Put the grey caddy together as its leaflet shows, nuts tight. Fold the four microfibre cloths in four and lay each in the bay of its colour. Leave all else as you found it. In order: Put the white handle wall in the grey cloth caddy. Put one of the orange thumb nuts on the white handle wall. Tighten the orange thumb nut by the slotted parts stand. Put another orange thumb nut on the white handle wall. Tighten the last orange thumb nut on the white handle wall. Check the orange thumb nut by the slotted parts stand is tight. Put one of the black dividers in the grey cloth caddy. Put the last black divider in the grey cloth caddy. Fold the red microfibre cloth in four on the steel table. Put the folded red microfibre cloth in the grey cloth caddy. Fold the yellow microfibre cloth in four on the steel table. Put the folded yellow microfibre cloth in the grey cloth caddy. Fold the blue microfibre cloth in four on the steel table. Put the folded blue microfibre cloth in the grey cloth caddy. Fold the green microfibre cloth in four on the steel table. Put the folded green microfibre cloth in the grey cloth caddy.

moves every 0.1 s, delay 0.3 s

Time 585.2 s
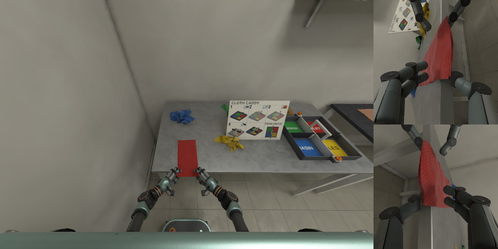C549 R516700321433523571500405531027t500478645i512521646m488522646e556632221 L487699321567523571499595469026t500522645i512479647m488480646e445632221 E500549

Rt500503499i500497499m500498499 L500500498t500498499i500502499m500502499
R500500498t500508497i500494498m500493498 L500500498t500492497i500506498m500506498
Rt500502500i500499500m500497500 Lt500498500i500502500m500501500
Rt500505499i500495499m500496499 Lt500495499i500504499m500504499
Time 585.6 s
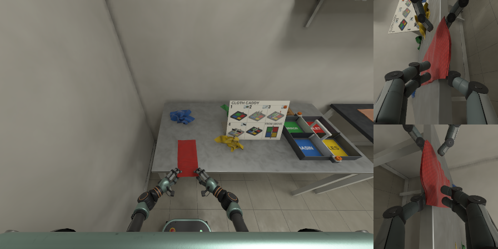C549 R516700320433523571500405531017t500482645i512515647m488517647e556632221 L487700320567523571499595469016t500517645i512484647m488485647e445632221 E500549

Rt500511496i500491497m500492497 Lt500489496i500509497m500509497
Rt500501500i500499500m500499500 Lt500500501i500501500m500501500
Rt500497502m500502501
Rt500498503i500500502m500500502 Lt500501503i500501502m500501502
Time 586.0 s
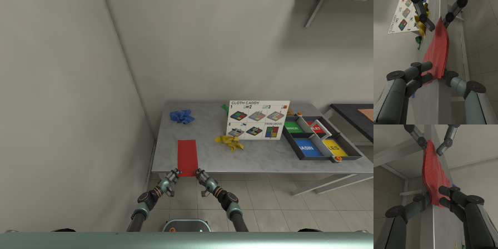C549 R516700320433523571500405531005t500489643i512510645m488512645e556632221 L487700320567523571499595469005t500511643i512489645m488490645e445632221 E500549

Lt500498501
Rt500503501i500497501m500497501 Lt500496501i500503501
Rt500504500i500496500m500496500 Lt500495500i500505500m500505500
Rt500505500i500495500m500495500 Lt500495500i500505500m500505500
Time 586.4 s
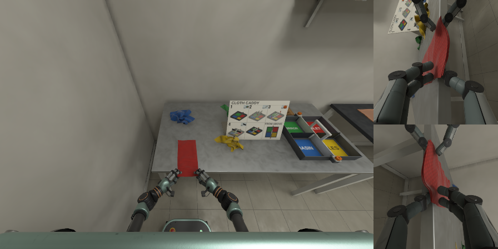C549 R516700320433523571500405531004t500489645i512510646m488511646e556632221 L487700320567523571499595469004t500511645i512490646m488491646e445632221 E500549

Rt500505500i500495500m500495500 Lt500494500i500506500m500506500
Rt500505500i500494500m500495500 Lt500498499i500507499m500507499
Rt500502499i500493499m500494499 Li500508499m500507499
Rm500493499 Lt500490496i500508497m500507497
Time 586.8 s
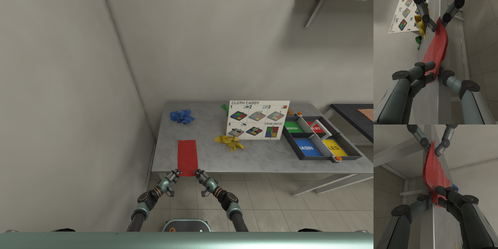C549 R516700320433523571500405531000t500492646i512507648m488508647e556632221 L487700320567523571499595469000t500509647i512491648m488493648e445632221 E500549

Rt500509496i500492496m500494497 Lt500483492i500511494m500511494
Rt500516493i500489494m500490495 Lt500477489i500515492m500515492
Rt500522490i500485492m500486493
Rt500520490
hold
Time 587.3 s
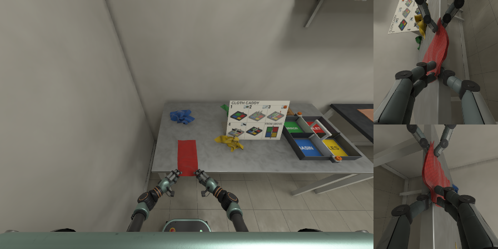C549 R516700320433523571500405531000t500491647i512506648m488506648e556632221 L487700320567523571499595469000t500510647i512492648m488495648e445632221 E500549

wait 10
Rt500523487i500481490m500482491 Lt500475487i500519490m500517491
Rt500524487i500480490 Lt500474486i500520490m500518491
hold
hold
R500490500496499501500 L500490499496502499500t500473486
R501480500492498501500 L499480500492503498500
R501469500489496502500m500482491 L498470500489504498500
R501465499487496502500 L499466500487504498500m500518490
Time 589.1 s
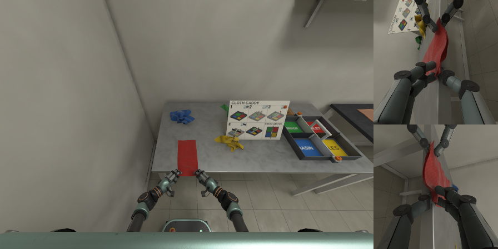C549 R516699320433524570500406533000t500493646i512506648m488506647e556632220 L487699320568524570500595467000t500510647i512492648m488495647e445632220 E500549

R501463500486496502500 L499463500486504498500
R501462501485497502500 L499462501485504498500
R500463501485498502500 L499463501485502498500
R500462502484499501500 L500462501484501499500
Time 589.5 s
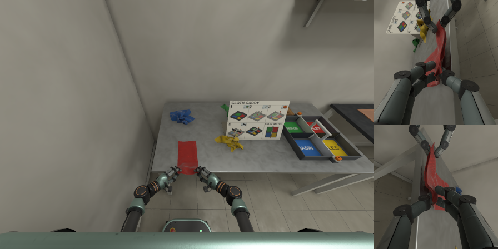C549 R516688320429533563500411546000t500493646i512506648m488506647e557631214 L487688320571533562500589454000t500509647i512492648m488495647e444631215 E500549

R500462501484500501500 L500462501484500500500
R500461501484500501500 L500461501484500500500
R500462501485500501500 L500461501484500500500
R500463501485500500500 L500463501485500500500
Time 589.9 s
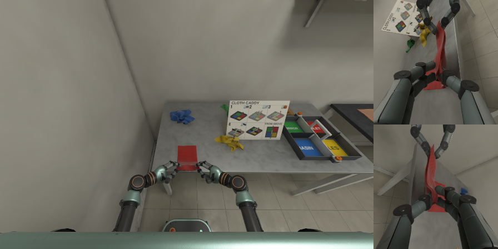C549 R516671320427546551500425566000t500493646i512506648m488505647e559630212 L486671320573545550499575434000t500509647i512492648m488495647e444630213 E500549

R500462499484500500500 L500462500485500500500
R500464497484500500500 L500464497484500499500
R500465495484500501500 L500464494484500499500
R499466493485500501500 L500466493485500500500
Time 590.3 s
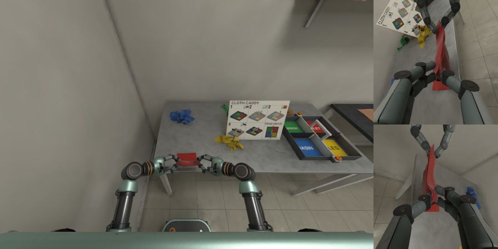C549 R516656320427556540500442581000t500493646i512506648m488505647e558632218 L486656320573556540499559419000t500510647i512492648m488495647e445632218 E500549

R499470491485500500500 L501470491485500500500
R499475490485500500500 L501475490485501500500
R500486488487499500500 L500486488487501500500
R500496488490499501500 L499496488490501500500
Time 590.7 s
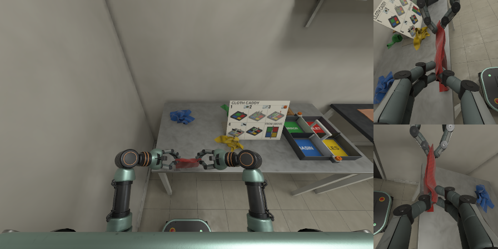C549 R516643318427563528501460592000t500493646i512506648m488505647e558633226 L486643318573563527500540408000t500510647i512492648m488496647e447633227 E500549

R500501491 L500501491494500500500
R500500495498500500500 L500500495
hold
hold
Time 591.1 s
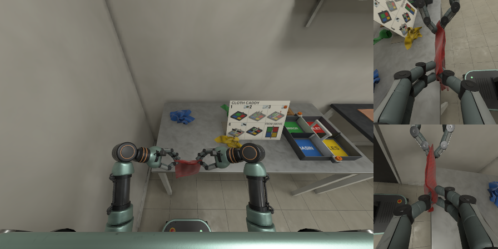C549 R516640313427566518501474596000t500493646i512506648m488505647e558633230 L486640313573566518499526404000t500510647i512492648m488496647e447633230 E500549

hold
Rt500523487
hold
hold
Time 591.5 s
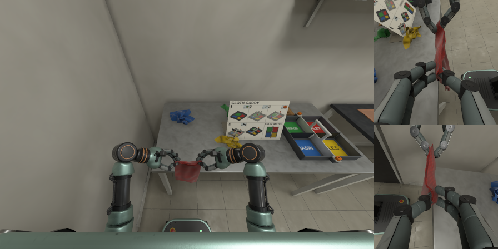C549 R516640313427566518501475597000t500493646i512506648m488505647e558633230 L486640313573566517499526403000t500510647i512492648m488496647e447633230 E500549

hold
L500499499
hold
hold
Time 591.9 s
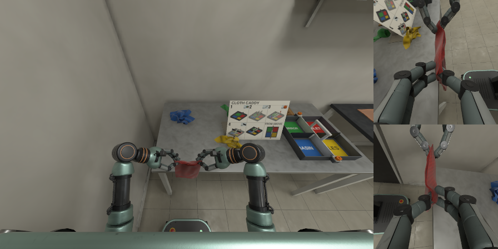C549 R516640313427566518501474597000t500493646i512506648m488505647e558633230 L486640313573566517499526403000t500510647i512492648m488496647e447633230 E500549

hold
hold
hold
hold
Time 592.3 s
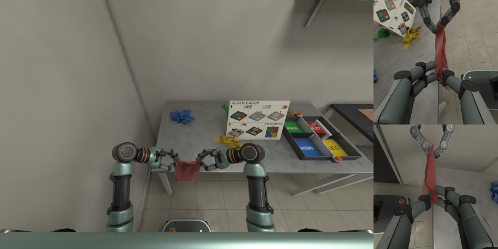C549 R516640313427566518501474597000t500493646i512506648m488505647e558633230 L486640313573566517499526403000t500510647i512492648m488496647e447633230 E500549

hold
hold
R500507499 L500507499500500499500
R499515498 L500515498
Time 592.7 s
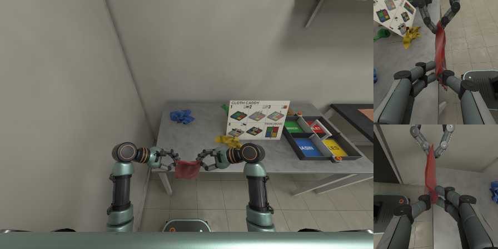C549 R516640313427566518501474597000t500493646i512506648m488505647e558633230 L486640313573566517499526403000t500510647i512492648m488496647e447633230 E500549

R499523498 L500523498
R499525498 L500525499
R500524504 L501524505
R500519512501500500500 L501520512
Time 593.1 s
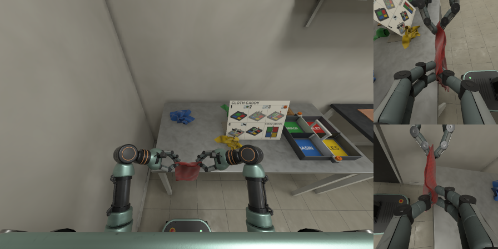C549 R516646313427566518500475597000t500493646i512506648m488505647e558633227 L486645313574566517499526403000t500510647i512492648m488496647e446633228 E500549

R501515521 L500515520
R501512525 L500512525
R500510527 L500509527501499500500
R500509527501500500500 L500509527502500500500
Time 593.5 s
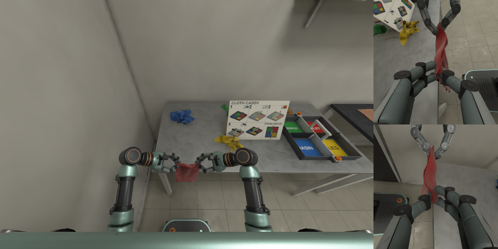C549 R516654318427566518500474597000t500493646i512506648m488505647e558633230 L486654318574566517499525403000t500510647i512492648m488496647e445633230 E500549

R500508525503500500500 L500508526503500500500
R500508526505500500500 L500508526504500500500
R500508526505500500500 L500508526505499500500
R500508526505500500500 L500508526506499500500
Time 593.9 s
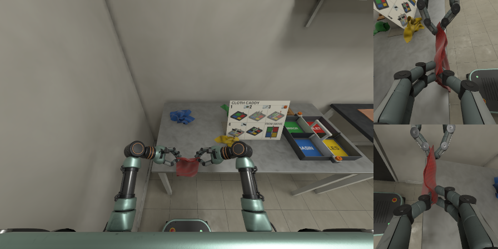C549 R516659329427565519500472596000t500493646i512506648m488505647e559633239 L487658329574565518499527404000t500510647i512492648m488496647e444633240 E500549

R500509526506501500500 L500510526506500500500
R500511526507501500500 L500511525507500500500
R500512525508500500500 L500512525508500500500
R500512523509500499500 L500512523509499500500
